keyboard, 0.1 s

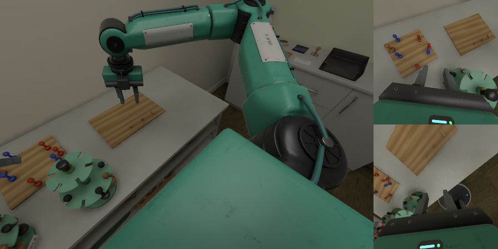R -205 369 415, -11 99 -1, 97 11 20, 39. L -529 417 195, -10 82 56, 98 -1 19, 40. Base. Camera 675, 0 78 63, 100 0 0

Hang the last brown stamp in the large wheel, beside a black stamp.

L> a20 f4 w13 q3
